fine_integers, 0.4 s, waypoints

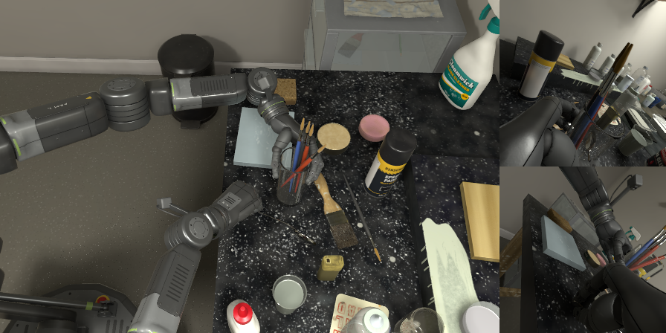R 570 247 24, 34 21 -92, 55 75 38, 0, tips 14 39 124, 23 51 126, 6 52 125, -10 43 56, -22 42 51. L 669 277 108, -19 -91 -38, -98 20 0, 55, tips 15 -11 124, 21 -81 125, 4 -82 125, -12 -81 122, -28 -77 109. Camera 560 -191 893, 2 53 -85, 100 -2 1
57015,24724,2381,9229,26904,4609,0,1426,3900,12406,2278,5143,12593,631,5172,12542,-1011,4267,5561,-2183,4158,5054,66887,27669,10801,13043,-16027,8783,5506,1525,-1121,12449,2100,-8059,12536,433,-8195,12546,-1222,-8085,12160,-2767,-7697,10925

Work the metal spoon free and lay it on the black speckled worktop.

56748,24373,3241,9227,26903,4613,325,1422,3555,12429,2269,5465,12619,616,5469,12556,-1061,4220,5591,-2145,4157,5059,66893,27666,10878,13044,-16031,8784,4002,1698,-4921,11553,2066,-5929,12135,408,-6977,12322,-1200,-7488,12085,-2761,-7739,10925
